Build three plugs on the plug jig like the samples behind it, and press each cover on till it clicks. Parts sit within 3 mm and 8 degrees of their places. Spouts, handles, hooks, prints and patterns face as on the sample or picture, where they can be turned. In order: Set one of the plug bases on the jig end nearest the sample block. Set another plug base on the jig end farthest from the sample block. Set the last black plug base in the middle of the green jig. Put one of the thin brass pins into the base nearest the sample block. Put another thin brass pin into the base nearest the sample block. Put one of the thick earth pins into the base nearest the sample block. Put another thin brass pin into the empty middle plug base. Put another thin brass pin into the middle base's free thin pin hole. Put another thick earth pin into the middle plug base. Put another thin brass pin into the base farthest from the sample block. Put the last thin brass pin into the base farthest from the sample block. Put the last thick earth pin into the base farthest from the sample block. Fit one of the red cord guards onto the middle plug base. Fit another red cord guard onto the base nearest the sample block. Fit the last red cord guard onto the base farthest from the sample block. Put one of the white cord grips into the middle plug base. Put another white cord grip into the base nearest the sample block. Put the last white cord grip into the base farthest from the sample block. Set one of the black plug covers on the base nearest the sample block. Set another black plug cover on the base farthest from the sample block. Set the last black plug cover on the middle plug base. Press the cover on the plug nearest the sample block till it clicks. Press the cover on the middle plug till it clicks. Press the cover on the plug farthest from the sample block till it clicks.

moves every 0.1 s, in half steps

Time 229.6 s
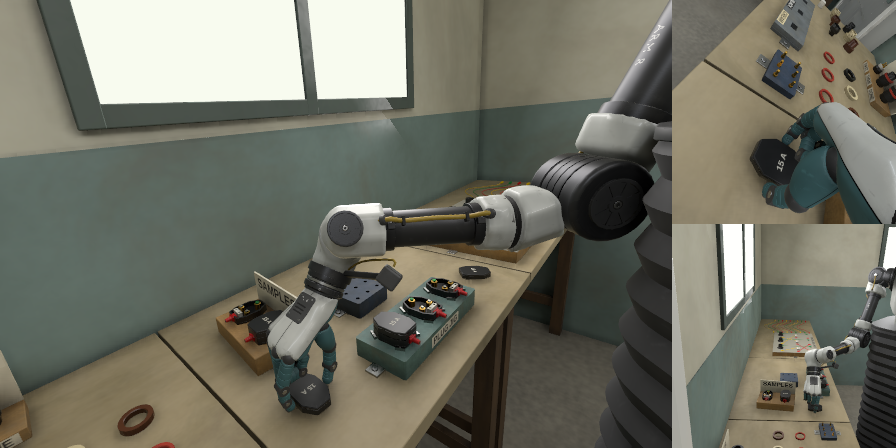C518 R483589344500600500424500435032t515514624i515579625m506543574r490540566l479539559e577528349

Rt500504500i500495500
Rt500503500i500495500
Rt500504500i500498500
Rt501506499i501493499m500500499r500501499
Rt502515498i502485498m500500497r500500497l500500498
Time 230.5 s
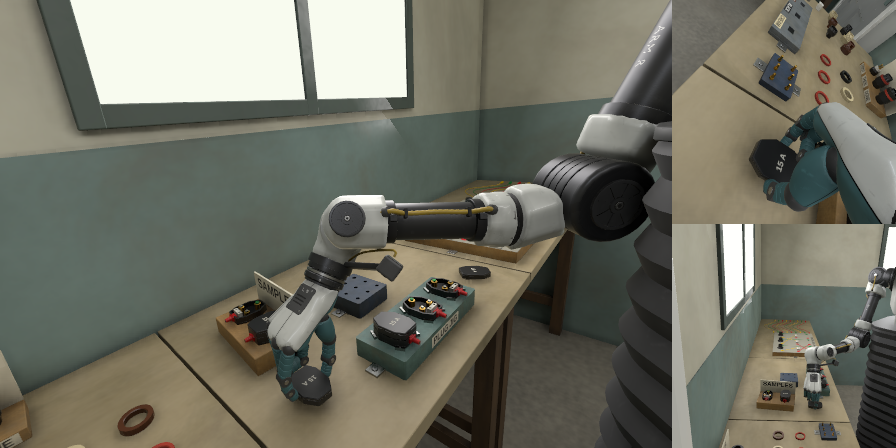C518 R484585345500600500424500435027t515517624i515574625m506543569r490540562l479539556e578528349

R518432538m500500497r500500497l500500498
R522426551
R525430554m500500497r500501497l500500498
R522444548
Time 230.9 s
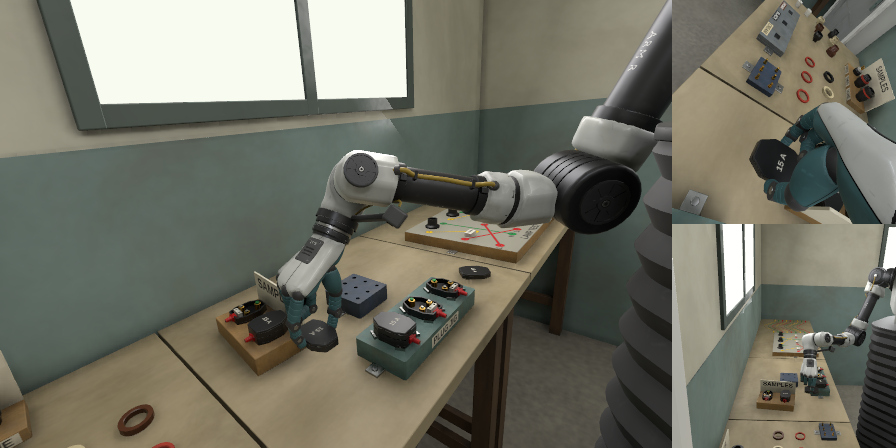C518 R488571355499600500424499435026t515518624i515575625m506544566r490540558l479540553e582529358

R521462538t502522495m500500497l500501498
R511478520
R504492507m500501498r499501499l500501499
hold
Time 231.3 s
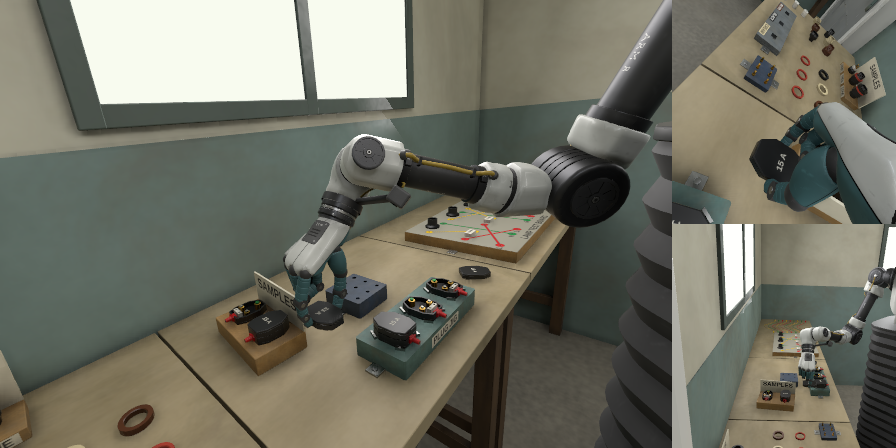C518 R490568359500600500424500435027t515518624i515575625m506544563r490541557l478541552e584529364

R500498497
Rm500501500r500501499l500501499
B500502497
B498506486
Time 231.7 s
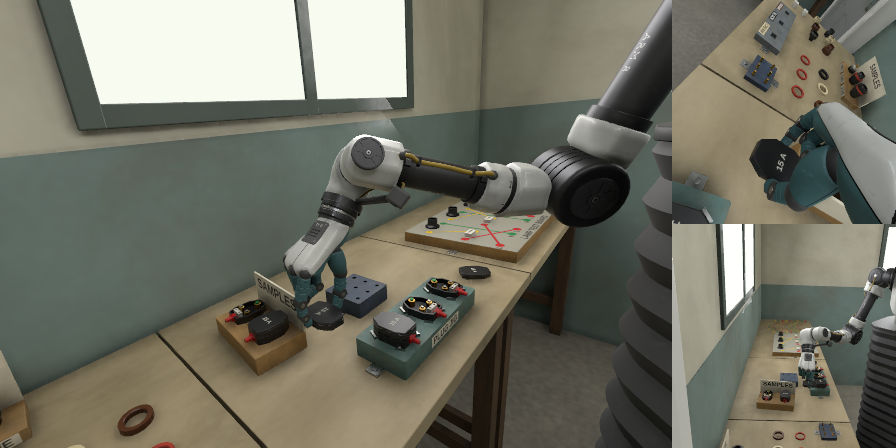C518 R490568359500600500424500435027t515518624i515575625m506545563r490542556l478542551e584529364

B496513471
B494521456
B492528444
B491533433
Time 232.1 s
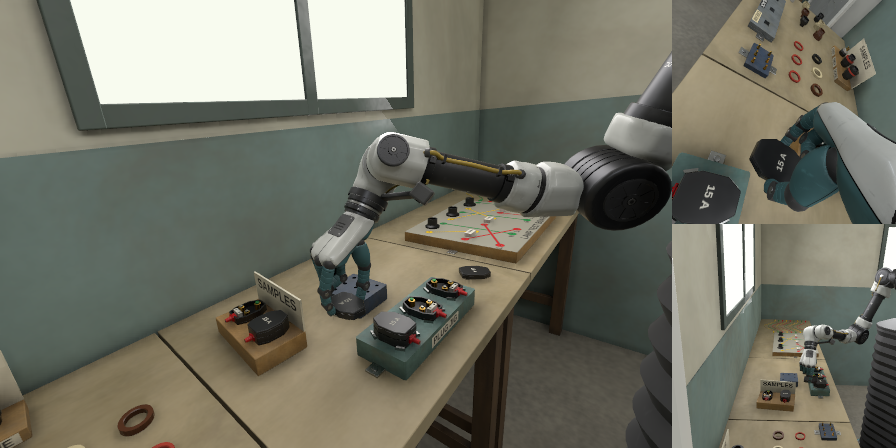C518 R501568366500600500416500446027t515518624i515575625m506545563r490542556l478542551e594529359

B491536426
B491537423
B491537423
B491535426
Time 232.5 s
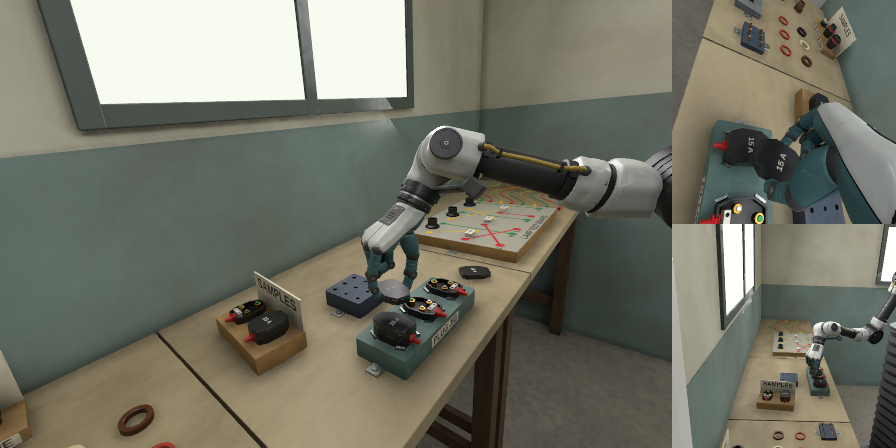C518 R521568373500600500406500465027t515518624i515575625m506545563r490542556l478542551e610529347

B492531434
B492527443
B494521457
B496514471
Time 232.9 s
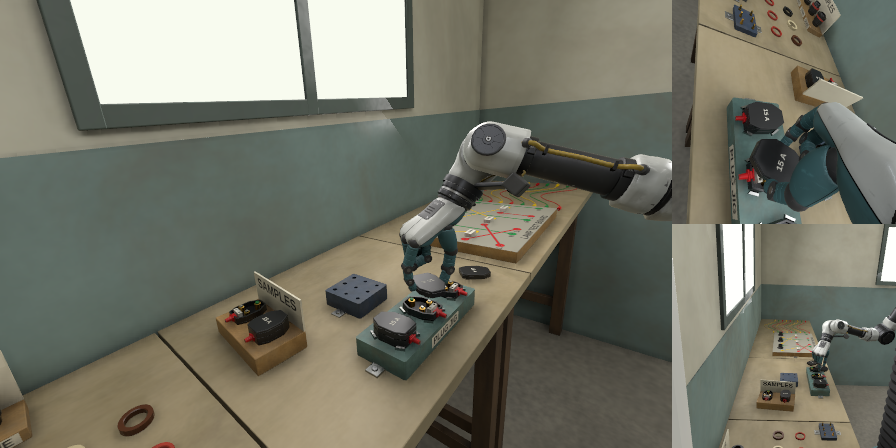C518 R536567375499600500402499480027t515518624i515575625m506545563r490542556l478542551e620529336

B498506487
hold
hold
Rt503522495r500501500
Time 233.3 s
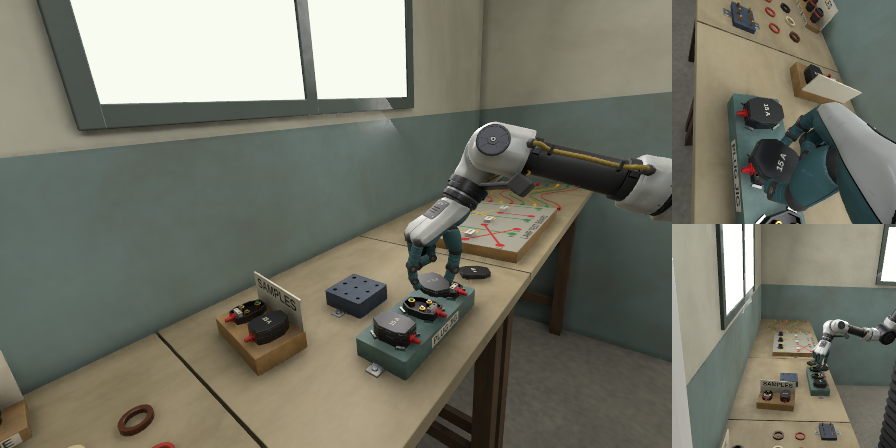C518 R537568376500600500402500481027t515518624i515575625m506545563r490542556l478542551e622529334

hold
hold
hold
hold
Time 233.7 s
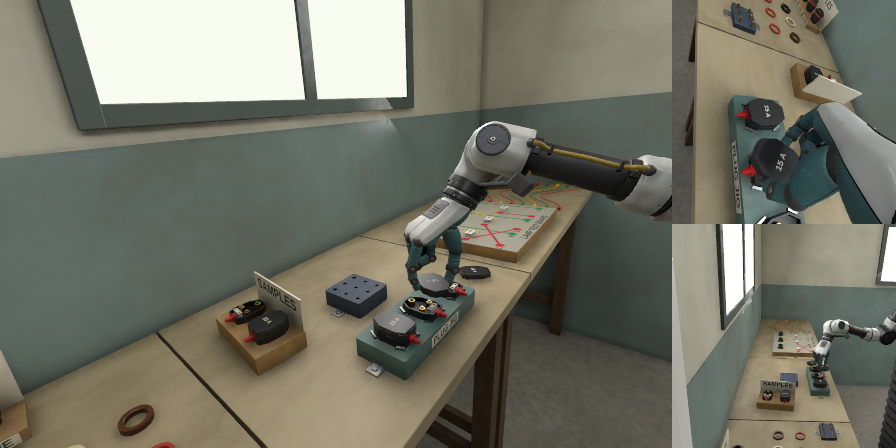C518 R537568375500600500402500481027t516518624i515575625m506545563r490543556l478542551e621529334

hold
R497492506500512500500
R493488513500528500500
R489488520500546500500
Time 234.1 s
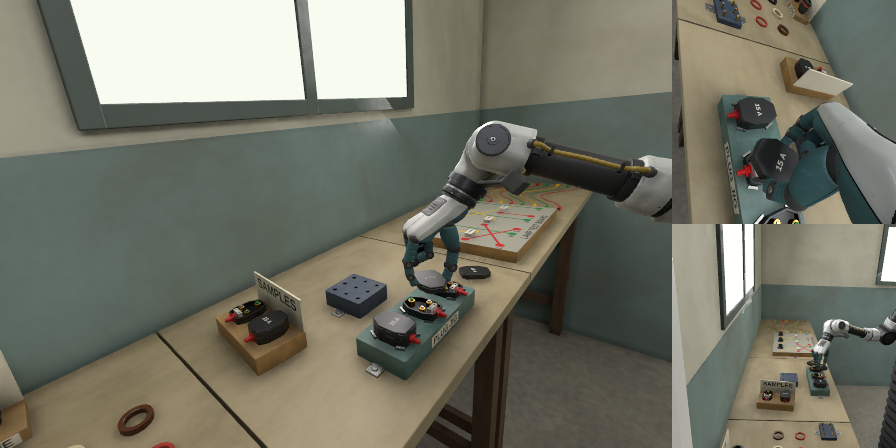C518 R536567378500600500400500493027t516518624i515575625m506545563r490543556l478542551e621529333

R488492525500558500500
R488494528500564500500
R491496528501566499500
R494498528501566499500
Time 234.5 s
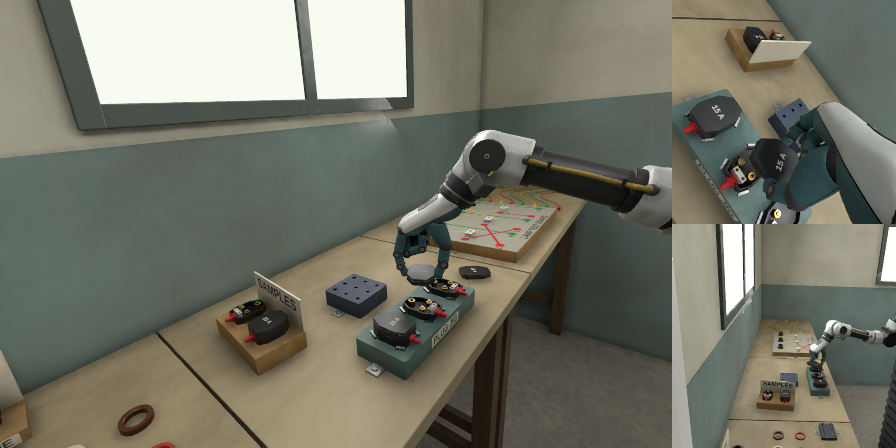C518 R534566384500600499407500537027t516518624i515575625m506545563r490543556l478542551e618530327

R496498527503568500500
R498500524503568500500
R501500521501568499500
R506500520501568499500
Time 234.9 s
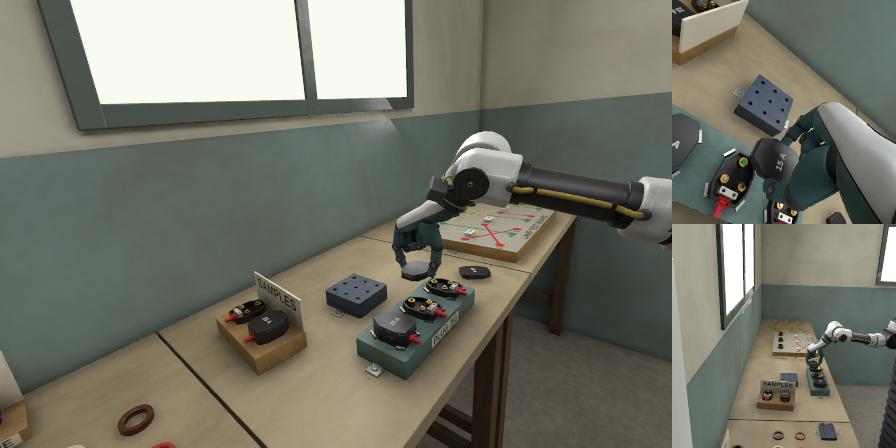C518 R534567389500600500435500576027t516518624i515575625m506545563r490543556l478542551e612530322

R507500518501568499500t500522495
R511504514500566500500
R514504514500566500500
R518504513500568500500
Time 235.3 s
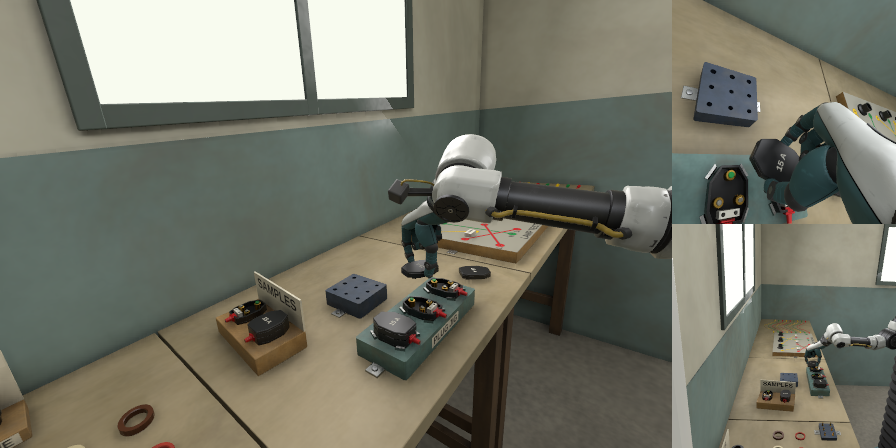C518 R536568393500600500476500597027t515518624i515575626m506545563r490543556l478542551e606528320

R517502511501568499500
R521504507501568499500
R525504506500568500500
R530506504500568500500
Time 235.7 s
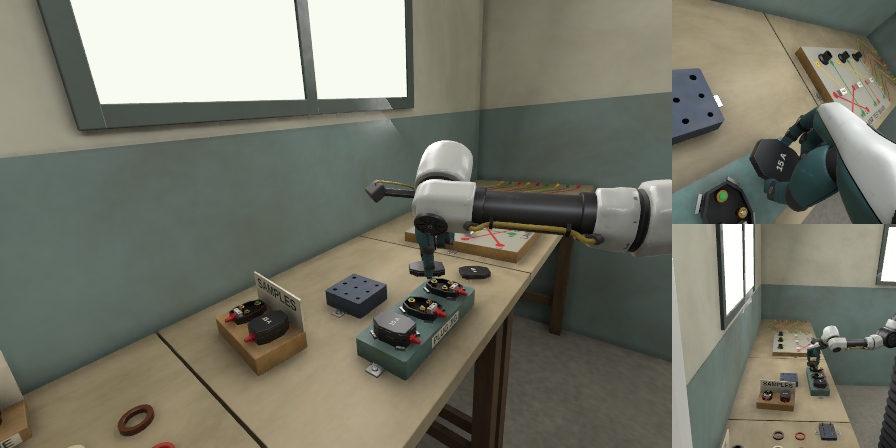C518 R541570395500600500523500597027t515518624i515575626m506545563r490543556l478542551e600525321

R531508503500566500500
R533508502501566499500
R534510500500562500500
R527514499500548500500
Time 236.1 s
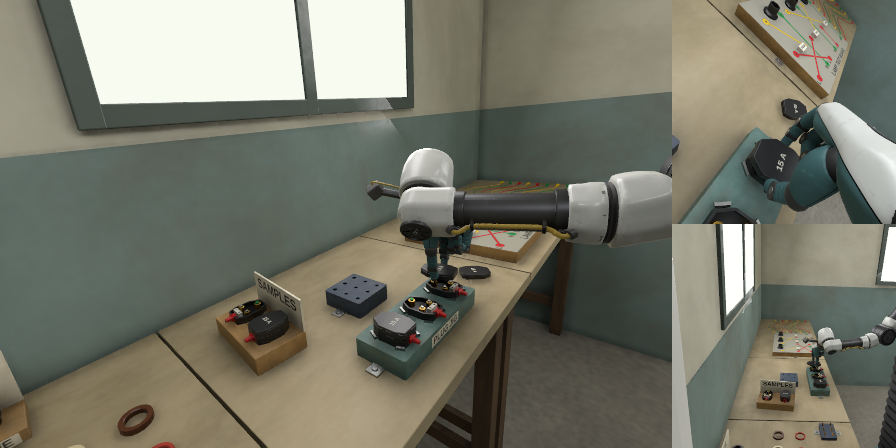C518 R547572395500600500563500578027t515518624i515575626m506545563r490543556l478542551e595522325

R517518497500532500500
R510512496500516500500
Rt502522495i502477494
hold
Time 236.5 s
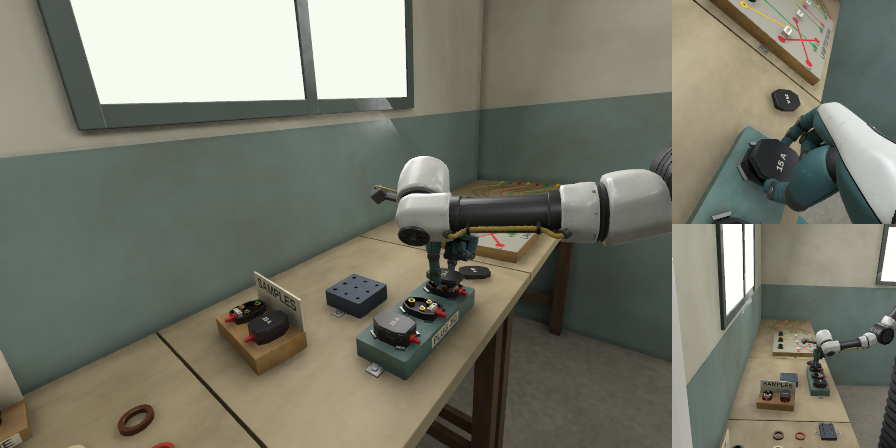C518 R549575395500600500571500571027t515518624i514575625m506545563r490543556l478542551e594521327

hold
R499498499
R497502497500502500500
R499504496
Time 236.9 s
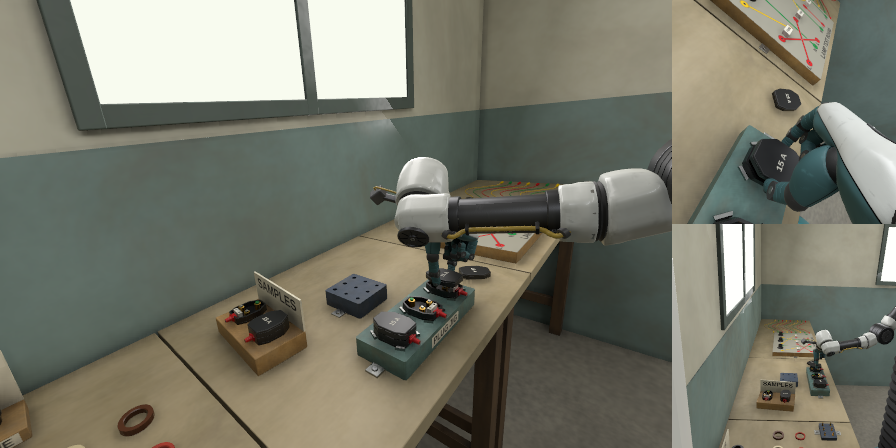C518 R548575395500600500571500570027t515518624i514575625m506545563r490543556l478542551e593520327

R499506496
R500504497
R500502497
hold
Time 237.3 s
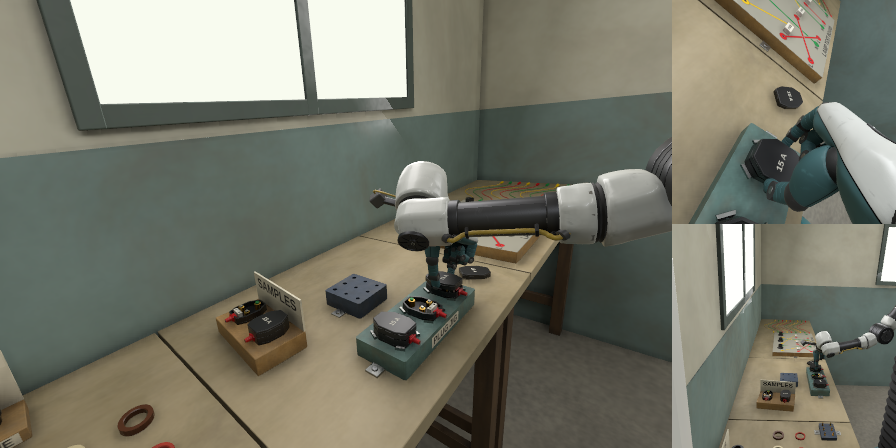C518 R548577395500600500571500570027t515518624i514575625m506545563r490543556l478542551e593520327

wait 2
R503498497t500511498i502488498
Rt500499500i500499500
Rt500498500i500502500
R501492499t500497500i499504500
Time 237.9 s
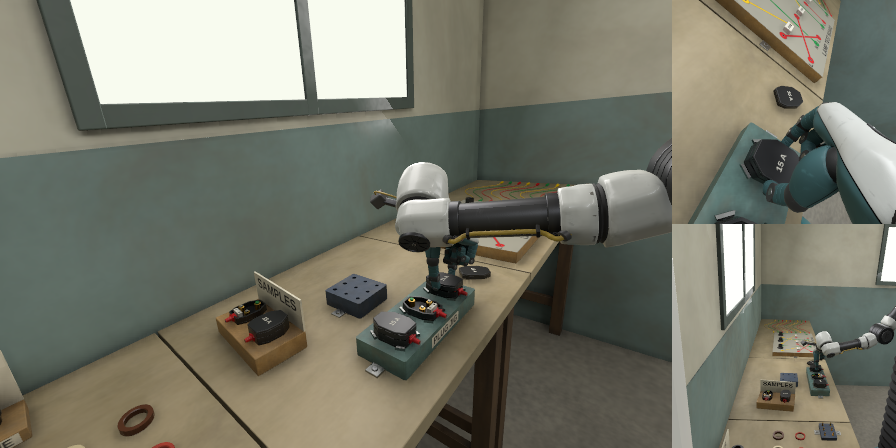C518 R549577395500600500571500570030t515515624i514576625m506545563r490543556l478542551e593520327

R507476504501494499500t500493500i500508500m500499503r500499502l500499501
R518462516501488499500t500494500i501507500m500499506r500500504l501497503
R542466540500470500500t500497500i501504500m500500506r500499504l500499504
R566480564500454500500m500500506r500497504l500499503
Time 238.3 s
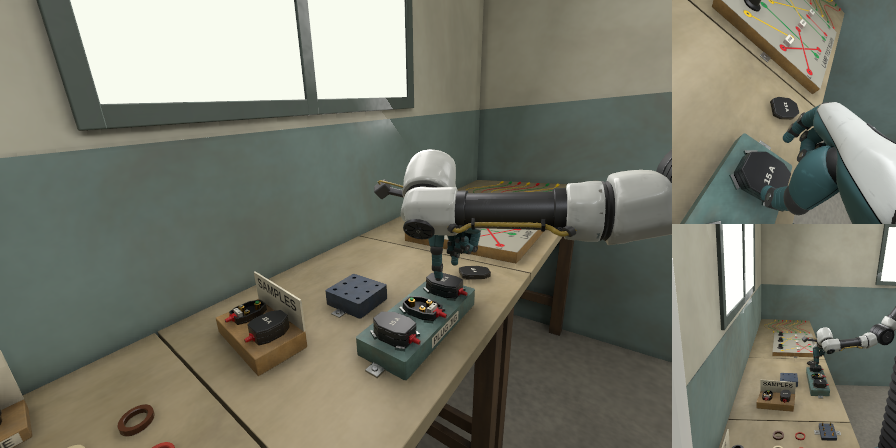C518 R552572399500600500564500577039t515509624i514584625m506544568r490542560l478540554e598523328

R579502577500444500500m500499505r500498504l500501504
R581514580500444500500m500499504r500498503
R579528577500444500500r500500502
R570534568501448501500r500500502l500500501
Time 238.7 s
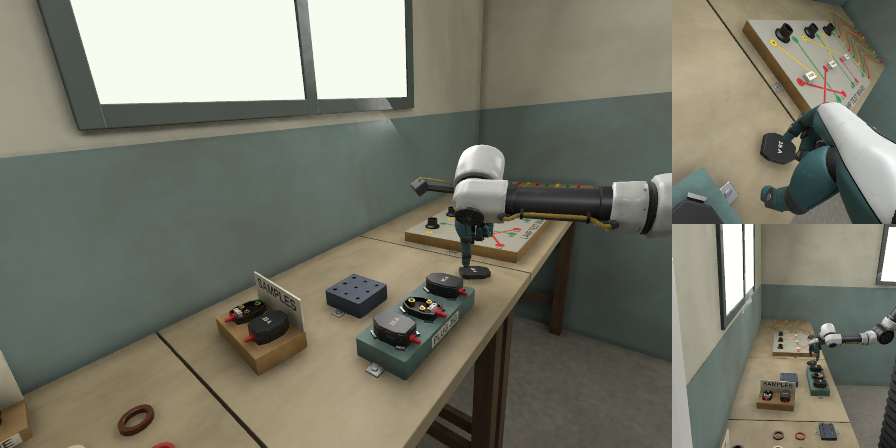C518 R568575415501600500530500595039t515510624i514584625m506543574r490539564l478541557e620527336

R551538548501462501500
R531536529501478501500r500500502
R514524511500490500500l501499502
hold
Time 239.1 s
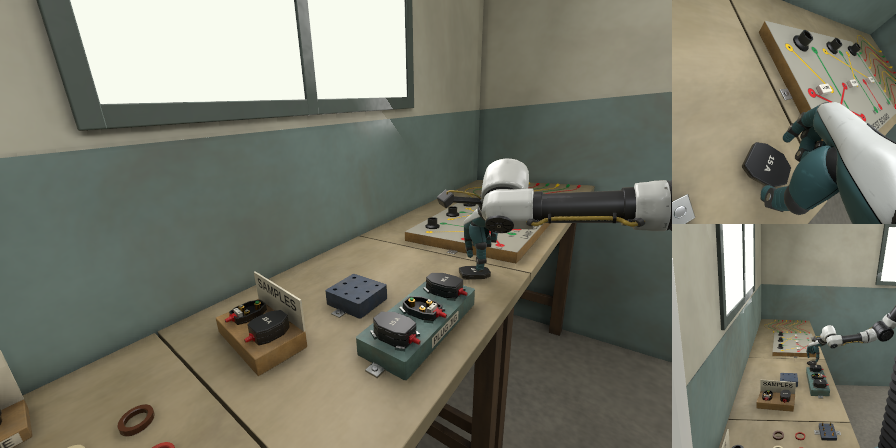C518 R576583423500600500511500599039t515510624i514584625m506543574r490540566l478540559e629527340

Rl501499501
hold
hold
R500508500
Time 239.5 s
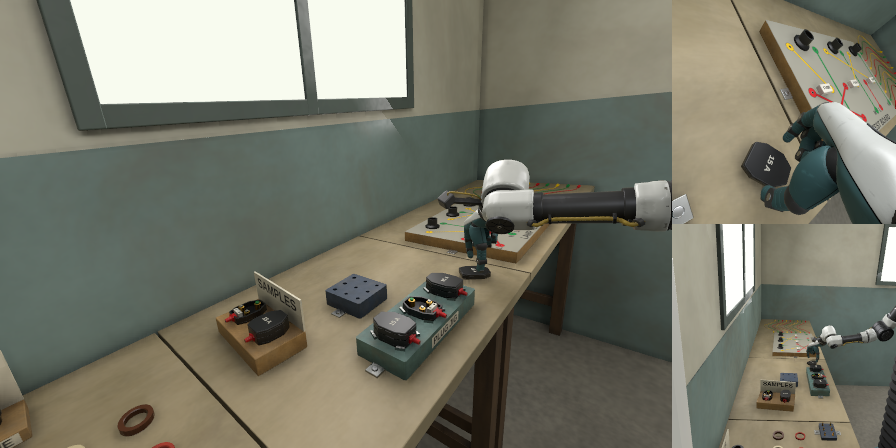C518 R576583423500600500511500599039t515510624i514584625m506543574r490540566l479539560e629527340

R500518500
R500524497
R500522497
R500518497
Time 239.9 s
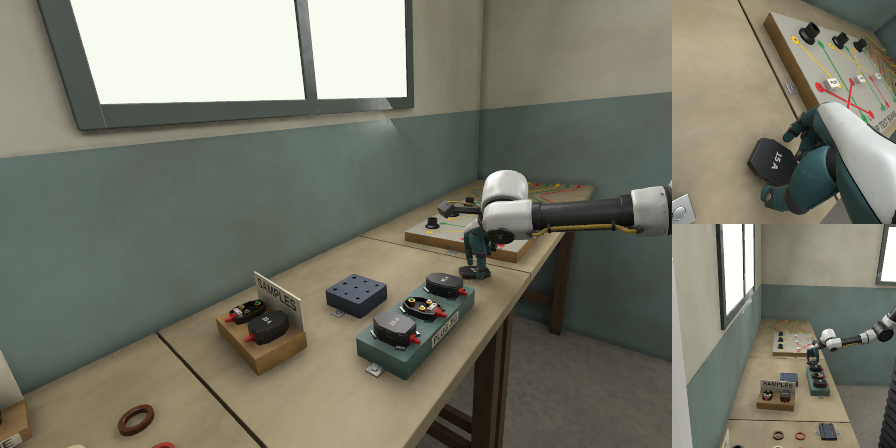C518 R576588423500600500511500599039t515510624i514584625m506543574r490540566l479539560e628527340

R499510499
hold
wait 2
Rt500505500i501495500
hold
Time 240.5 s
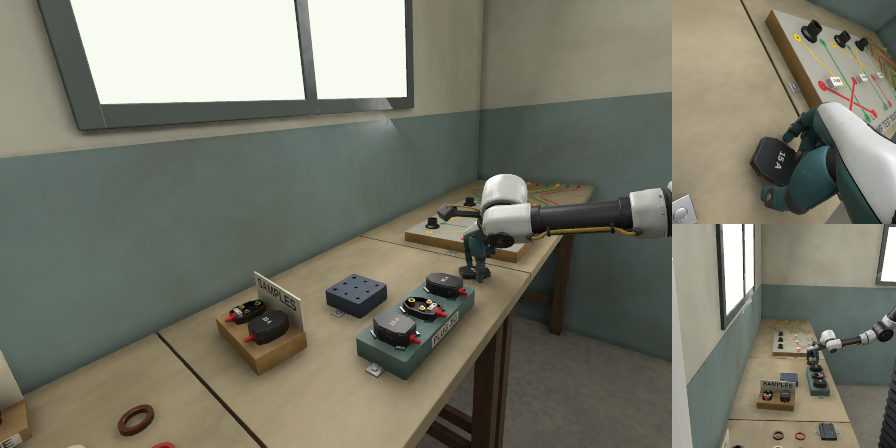C518 R576589423500600500511500599037t515511624i515583625m506543574r490540566l479539560e627527340

R501498499t500505500i500495500
Rt500504500i500495500
Rt500503500i500495500
Rt500503500i500495500
Rt500504500r500501499
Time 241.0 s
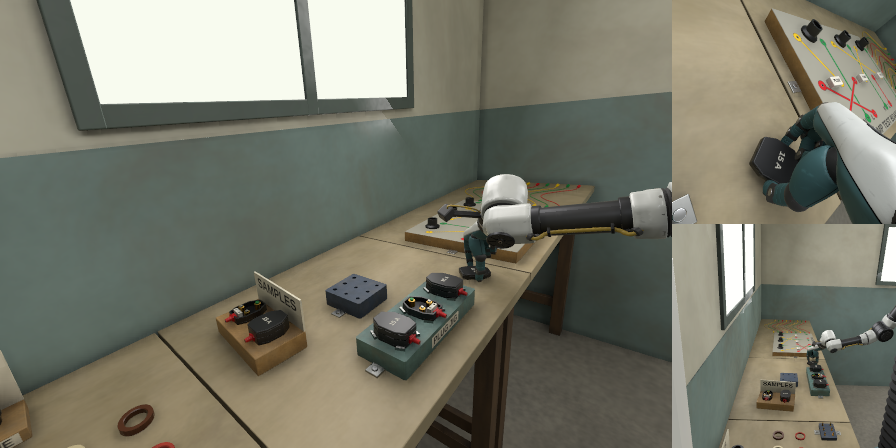C518 R576589423500600500511500599029t515516624i515576626m506543574r490540566l479539559e627527340

Rt501513498i501488498m500500498r500501498l500500498
Rt501521496i502480495m500500497r500500497
Rt501521496i502479495m500500497r500500497l501500497
R499484496501498501500t502523495i503477494m500500497r500500497
R496462493501494501500i503478495m500500497r500500497l501500497
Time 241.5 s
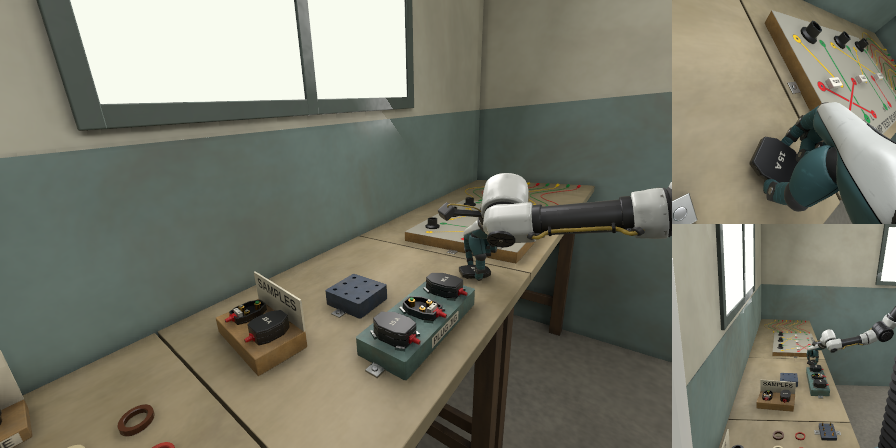C518 R576588423500600500510500600027t515517624i515574625m506544570r490540562l479539556e628527340

R487444487500480500500m500500497r500500497
R475438474500458500500m500500497r500500497l500500498
R465442462500442500500t501522495m500500497r500500497l500500498
R462454456500434500500
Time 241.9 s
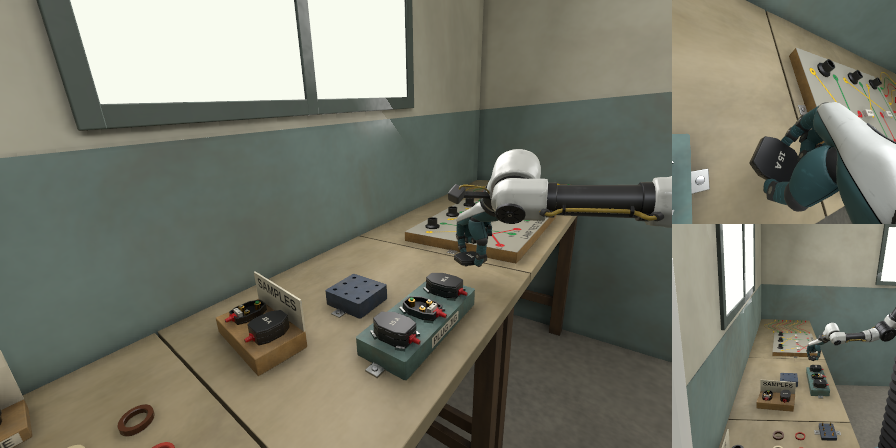C518 R570577418500600500480500598026t515518624i515575625m506544566r491540558l479539553e634528339

R459464456500432500500m500500497r499501498l500501498
R458472457500432500500
R458476457500432500500
R458480457500432500500m500501499r500502499l500501499
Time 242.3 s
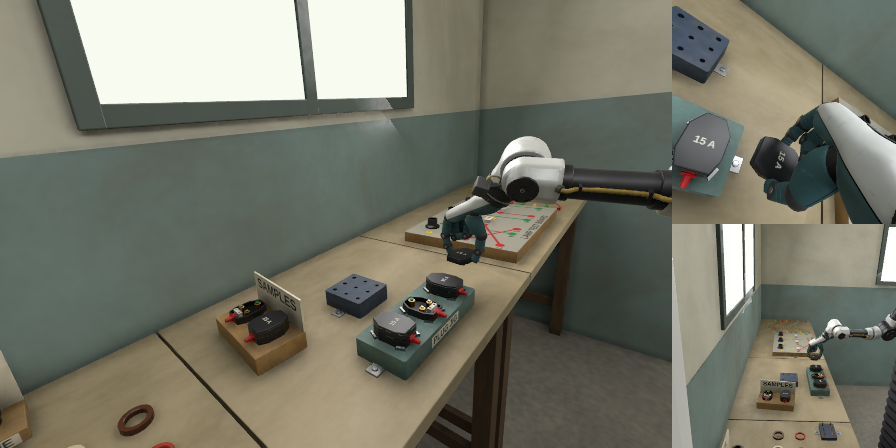C518 R562572409500600500437500578026t515518624i515575625m506544563r490541557l479540552e639528339

R459484456500432500500
R458486457500432500500
R459488459499432501500
R458490457499432501500
